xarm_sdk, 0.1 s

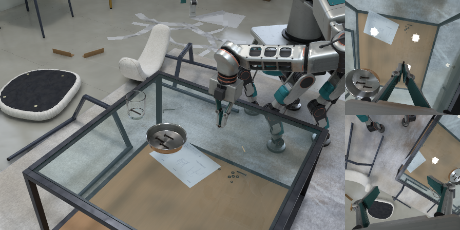R 608 18 732, 0 0 -100, 0 100 0, 144. L 587 475 494, -1 -1 -100, -66 75 0, 4. Camera 996 1436 1306, -18 -77 -61, -98 22 2
right.set_servo_cartesian([607.8, 18.2, 731.9, 179.9, 0.2, 179.9])
right.set_gripper_position(849)
left.set_servo_cartesian([586.9, 474.9, 494.2, 179.9, -0.6, -138.4])
left.set_gripper_position(25)

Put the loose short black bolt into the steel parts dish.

right.set_servo_cartesian([607.8, 18.1, 731.6, 179.9, 0.1, 179.9])
right.set_gripper_position(850)
left.set_servo_cartesian([658.3, 478.2, 499.5, 179.8, -0.1, -131.4])
left.set_gripper_position(0)
